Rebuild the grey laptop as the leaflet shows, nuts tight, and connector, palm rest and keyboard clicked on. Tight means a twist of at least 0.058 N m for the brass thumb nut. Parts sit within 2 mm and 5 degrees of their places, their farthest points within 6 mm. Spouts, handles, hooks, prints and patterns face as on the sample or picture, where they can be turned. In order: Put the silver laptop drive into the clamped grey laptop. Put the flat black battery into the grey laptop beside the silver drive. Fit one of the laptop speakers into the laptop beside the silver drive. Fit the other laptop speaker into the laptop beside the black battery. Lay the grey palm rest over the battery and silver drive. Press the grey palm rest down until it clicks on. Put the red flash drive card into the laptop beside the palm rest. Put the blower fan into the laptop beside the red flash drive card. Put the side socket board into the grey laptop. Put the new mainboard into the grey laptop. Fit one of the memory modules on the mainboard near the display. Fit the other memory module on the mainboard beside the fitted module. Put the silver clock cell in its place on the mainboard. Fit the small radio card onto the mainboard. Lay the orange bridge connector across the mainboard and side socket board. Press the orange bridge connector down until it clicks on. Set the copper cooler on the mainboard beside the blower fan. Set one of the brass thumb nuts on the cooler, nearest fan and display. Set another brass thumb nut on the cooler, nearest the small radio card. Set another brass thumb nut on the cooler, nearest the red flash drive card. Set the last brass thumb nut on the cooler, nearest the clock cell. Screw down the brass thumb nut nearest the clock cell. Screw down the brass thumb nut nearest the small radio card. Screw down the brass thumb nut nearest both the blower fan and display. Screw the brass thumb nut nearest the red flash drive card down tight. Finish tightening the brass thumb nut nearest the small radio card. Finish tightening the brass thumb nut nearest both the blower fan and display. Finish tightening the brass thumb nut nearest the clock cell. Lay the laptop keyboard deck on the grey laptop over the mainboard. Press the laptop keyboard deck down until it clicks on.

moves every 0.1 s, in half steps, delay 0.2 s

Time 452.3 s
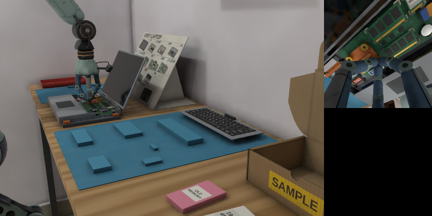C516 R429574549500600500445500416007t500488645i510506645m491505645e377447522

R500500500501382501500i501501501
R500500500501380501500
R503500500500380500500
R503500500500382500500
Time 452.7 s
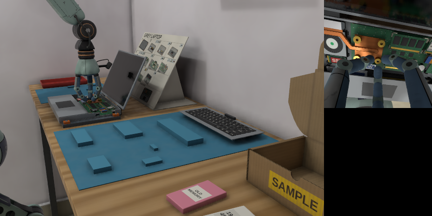C516 R429574549500600500530500405017t500483646i515509647m486508646e377447522

R501500501501384501500
R500500503501380501500
R500500503500382500500
R500500500500382500500
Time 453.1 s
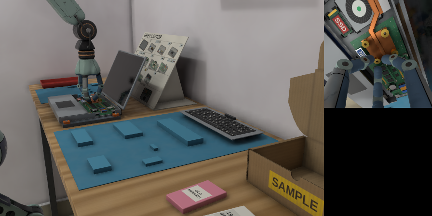C516 R430574550500600500593500463017t500483646i514509647m486508646e377447522

R500500500501382501500
R499500501501382501500
R499500501500380500500
R499500501500380500500
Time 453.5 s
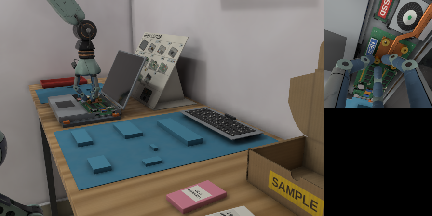C516 R430574550500600500587500549017t500483646i514509647m486508646e377447522

R499500501500380500500
R500500500500384500500
R500500500500384500500
R499500499501380501500
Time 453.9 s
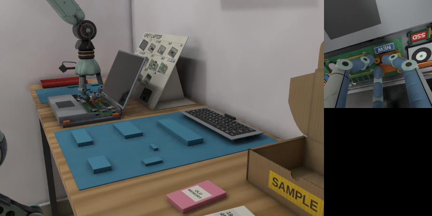C516 R429574550500600500516500599017t500483646i514509647m486508646e377447522

R497500500501384501500
R499500499500384500500
R499502499500384500500
R499504499500382500500
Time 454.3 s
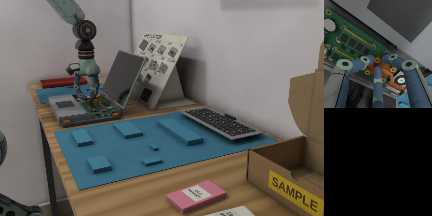C516 R429574550500600501433499574017t500483646i514509647m486508646e377447522

R499504499500382500500
R500502500500388500500
R500502500500430500500
R500502500500478500500
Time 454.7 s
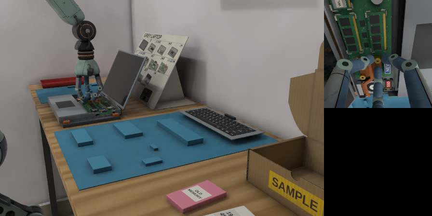C516 R429575550500600500400500495017t500483646i514509647m486508646e377447522

hold
hold
Rt500504500i495497499m504498500
R500502497
Rt500505500i495497500
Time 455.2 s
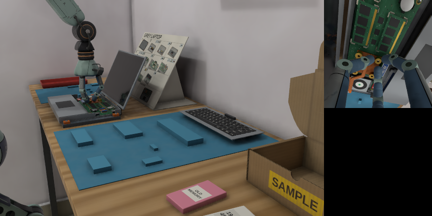C516 R429575550500600500403500476017t500483646i514509647m486508646e378447522

R500502500500508500500t500501500i501500500m504498500
R500502503500548500500t500499500i501500500m504498500
R500502503500594500500m504497500
R500502500500614500500t500507498i491495496m505496497
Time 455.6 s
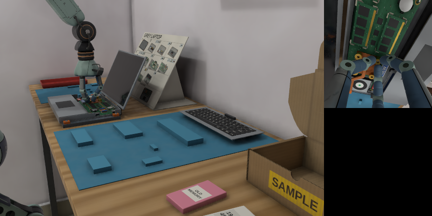C516 R429575550500600500401500483010t500486647i512507647m490506647e378447522

R500502500500618500500t500508497
R501502501500618500500i491496496
R501502501500616500500i493497497m504497497
R501504501499618501500
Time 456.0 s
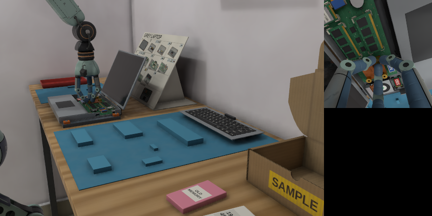C516 R429575550500600501422500562006t500487647i510505646m492505646e378447522

R501504501499618501500
R501506501500618500500i494497497m504497498
R501506501499620499500t500504499i493496497m505497497
R500506500500618500500t500505498i492496496m506496496
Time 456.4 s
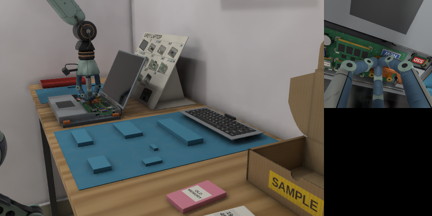C516 R429575550500600500499500600001t500491645i508504645m493504645e378447522

R500506500500616500500i491495495m507496496
R500506500500616500500t500506497i491494494m509495495
R500506500500620500500t500507496i490494493m510495494
R500506500500618500500t500508496i489493492m511494493
